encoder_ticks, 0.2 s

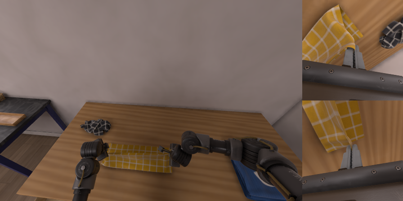R joints 55 19 -93 101 -63 -56 66, 464 -72 926, 40 12 -91, 91 -1 40, 2. L joints -7 1 9 113 4 -82 115, 446 342 926, 42 10 -90, 71 59 40, 2. Torso joints 946. Base. Head 7 41. Camera 133 10 1649, 75 9 -66, 12 -99 0
2678,2262,992,3196,1334,1413,2793,2,1974,2058,2150,3339,2092,1120,3359,2,946,0,0,2048,2127,2518

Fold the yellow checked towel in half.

2684,2242,993,3108,1356,1472,2737,0,2028,2048,2163,3265,2105,1095,3366,1,946,0,0,2048,2127,2518
